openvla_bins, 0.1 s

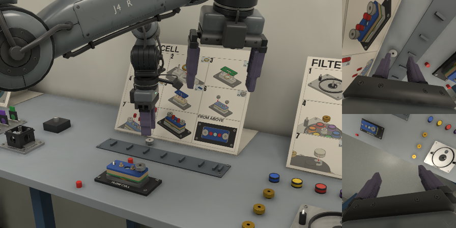R 86 -57 701, -9 85 52, 99 5 9, 94. L -66 40 1182, 2 93 36, -18 35 -92, 42. Base. Camera 521, -3 -93 -36

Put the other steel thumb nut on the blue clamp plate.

128 128 128 128 128 128 255 128 128 132 128 123 126 113 128 128 128
